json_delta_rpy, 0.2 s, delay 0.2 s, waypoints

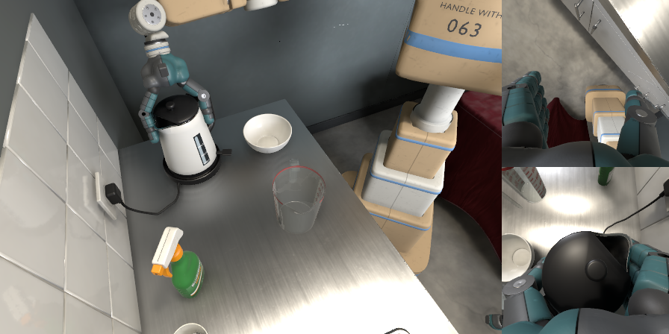R 495 -663 168, 36 34 -87, 68 -73 0, 125, tips 0 -76 180, 43 75 183, 14 75 183, -14 75 183, -43 75 183. L 654 242 35, 0 0 -100, 0 -100 0, 156, tips 0 97 180, 43 -93 183, 14 -93 183, -14 -93 183, -43 -93 183. Camera 958 -206 719, -55 -30 -78, -41 91 -7

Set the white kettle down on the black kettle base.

{"right": {"position": {"x": -2.7, "y": 0.4, "z": 5.2}, "rotation": {"roll": 0.6, "pitch": 0.0, "yaw": 0.0}, "grip": 1.00, "thumb": {"thumb_x": 0.0, "thumb_y": -20.0, "thumb_z": 0.1}, "index": {"index_x": 0.0, "index_y": 17.6, "index_z": 0.0}, "middle": {"middle_x": 0.0, "middle_y": 17.6, "middle_z": 0.0}, "ring": {"ring_x": 0.0, "ring_y": 18.7, "ring_z": 0.1}, "little": {"little_x": 0.0, "little_y": 17.6, "little_z": 0.0}}, "left": {"position": {"x": 0.6, "y": -0.1, "z": 0.0}, "rotation": {"roll": -0.1, "pitch": -0.1, "yaw": 0.0}}}
